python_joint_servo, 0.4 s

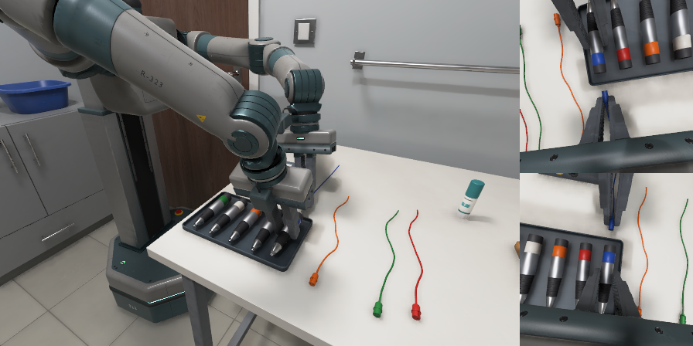R joints -65 137 33 81 143 -44 -79, 701 -354 34, 14 36 -92, 99 -13 10, 23. L joints 89 -16 -99 45 -87 69 -38, 713 -235 32, 15 -20 -97, -98 13 -18, 9. Torso joints 619. Camera 796 -748 377, -32 82 -47, 93 37 1
right.servo_j([-1.133, 2.392, 0.579, 1.416, 2.488, -0.766, -1.381])
right.gripper.move(0.023)
left.servo_j([1.553, -0.275, -1.726, 0.780, -1.517, 1.198, -0.655])
left.gripper.move(0.009)
torso.move(0.619)

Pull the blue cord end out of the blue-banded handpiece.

right.servo_j([-1.153, 2.393, 0.584, 1.412, 2.485, -0.752, -1.384])
right.gripper.move(0.000)
left.servo_j([1.543, -0.382, -1.793, 0.619, -1.536, 1.314, -0.688])
left.gripper.move(0.000)
